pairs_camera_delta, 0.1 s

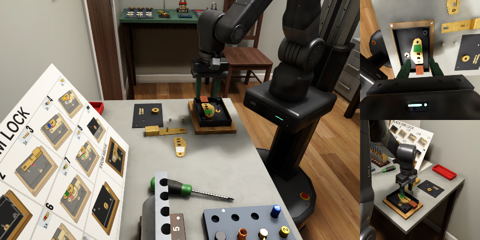R 90 -85 810, -3 82 58, -99 5 -12, 48. Base. Camera 489, 3 -81 -58

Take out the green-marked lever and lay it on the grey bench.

position x=+8 y=+3 z=+19 rotation rx=+0.5 ry=+0.0 rz=+0.1
